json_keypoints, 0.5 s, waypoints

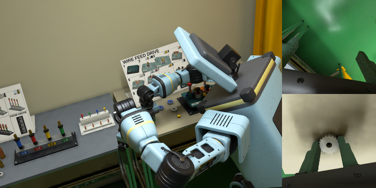R 570 20 16, 0 0 -100, -50 -86 0, 34. L 373 421 248, 0 0 -100, 0 100 0, 110. Base. Camera -248 1123 1118, 51 -67 -54, -84 -53 -14
{"right": {"points": [569.9, 19.9, 136.1, 583.5, 43.5, 16.1, 556.4, -3.0, 16.0]}, "left": {"points": [373.0, 420.8, 368.3, 373.1, 485.8, 248.3, 373.2, 355.8, 248.3]}, "base": [0.0, 0.0, 0.000]}

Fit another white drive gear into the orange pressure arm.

{"right": {"points": [565.7, 11.8, 160.5, 570.7, 20.9, 40.6, 560.6, 3.7, 40.5]}, "base": [0.0, -0.1, 0.000]}
